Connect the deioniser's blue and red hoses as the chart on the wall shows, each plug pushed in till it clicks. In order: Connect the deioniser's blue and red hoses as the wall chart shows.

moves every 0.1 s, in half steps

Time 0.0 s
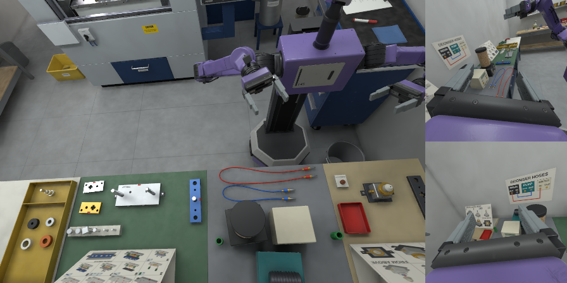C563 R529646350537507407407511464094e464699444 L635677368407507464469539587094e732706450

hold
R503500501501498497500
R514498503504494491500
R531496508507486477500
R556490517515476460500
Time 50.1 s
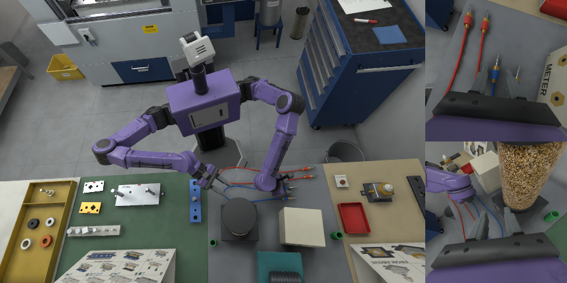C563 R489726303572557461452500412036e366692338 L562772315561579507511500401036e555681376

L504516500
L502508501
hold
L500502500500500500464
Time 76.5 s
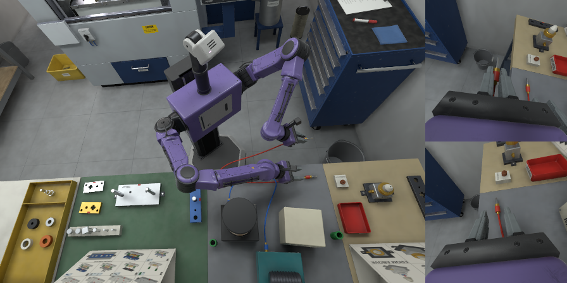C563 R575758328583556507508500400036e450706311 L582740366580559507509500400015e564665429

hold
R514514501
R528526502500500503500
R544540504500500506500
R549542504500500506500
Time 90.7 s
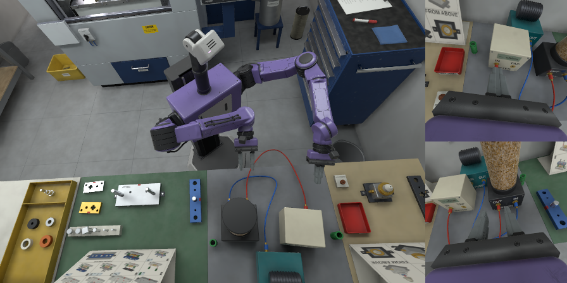C563 R510722324500559419400500500037e439661335 L582729307491562422401500512000e585693434

L551588407489508502500
L548590406489508502500
L542590406489508502500
L529590412490506501500
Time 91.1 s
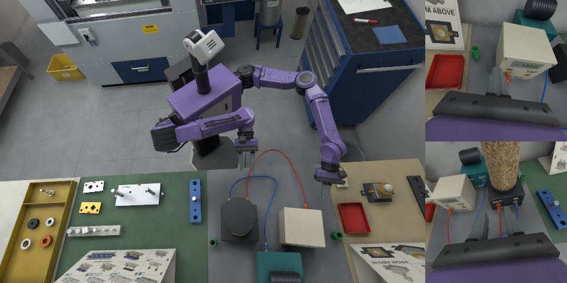C563 R510722324500559419400500500037e439661335 L590744292485557419402499517000e583707419

L513584424
L494576439
L480564451497500500500
L474546464
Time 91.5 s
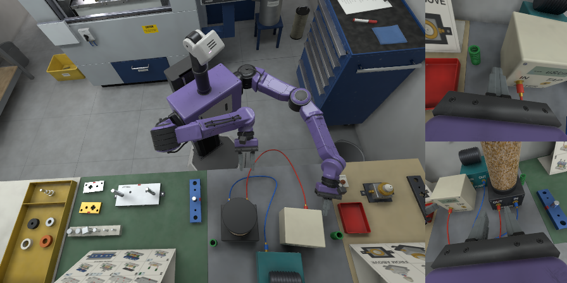C563 R510722324500559419400500500037e439661335 L591757280484555418402499519000e577719406

L471528480
L471510494
L470504502
L471500504
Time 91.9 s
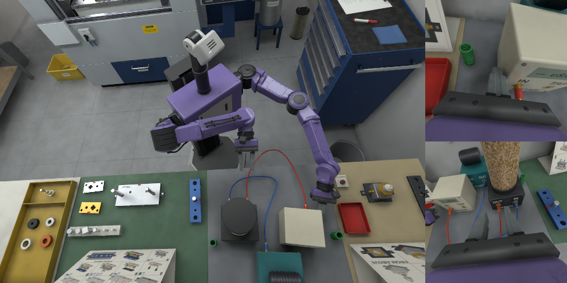C563 R510722323500559419400500500037e439661335 L587761278484555418402500518000e575720404

L461500505
L468498507
L486496505
R492498499 L505488506
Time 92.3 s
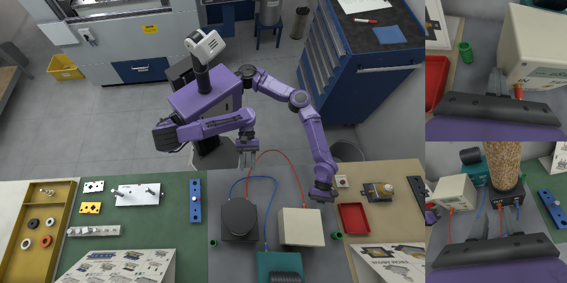C563 R511723324500559419400500500037e439661335 L586761279485554417402499518000e576719406

R493498498 L521478511
L524456530
L522436558
R503500503 L512418580501498499510
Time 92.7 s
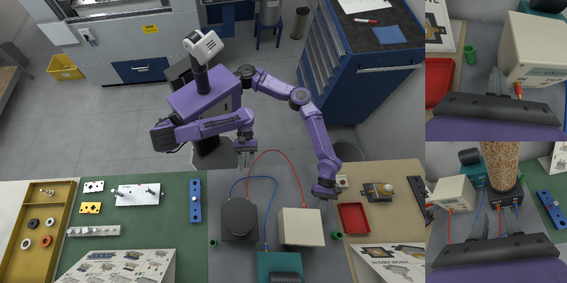C563 R510722323500559419400500500037e438661335 L588755283484555418402500519000e579717410

R503500503 L503404591501496499500e544416600
L492400593504492499515e533412600
L485398591504490499500e520412597
L482406583506488500511e509422586
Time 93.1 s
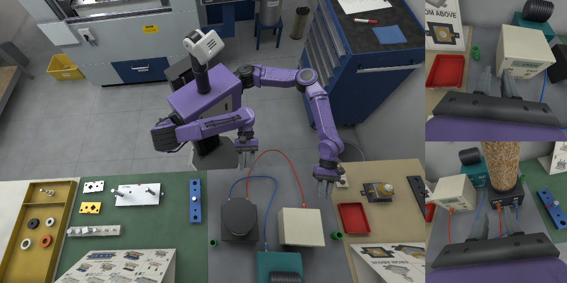C563 R510722324500559419400500500037e439661335 L588739298488555418401500515025e585703426

L483418571506488500500e500432572
L487442552506490500500
L494466529
hold
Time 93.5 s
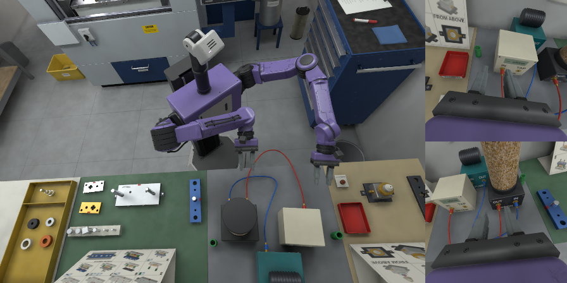C563 R510722324500559419400500500037e439661335 L586728308493557418400500509036e585694436

hold
hold
hold
hold
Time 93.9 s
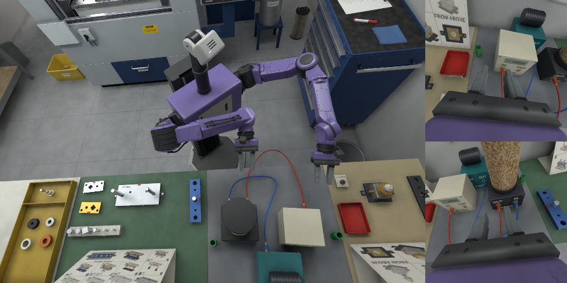C563 R510722324500559419400500500037e439661335 L586728308493558419400500509036e585693437

hold
hold
hold
hold
